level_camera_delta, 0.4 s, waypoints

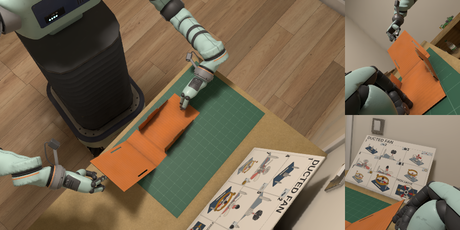R -178 1051 214, 54 77 33, 73 -25 -64, 0, tips 18 37 68, 14 41 105, 6 37 62. L 49 1176 475, -26 86 -44, 44 51 74, 0, tips 18 -37 67, 15 -40 104, 5 -36 63. Base. Camera 1186, 1 93 36, 100 -1 0

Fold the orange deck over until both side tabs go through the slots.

R553460559511496491500t500500500i501497499m500500500 L499509499501500500500t500499501i501505499m500500500 B500500500
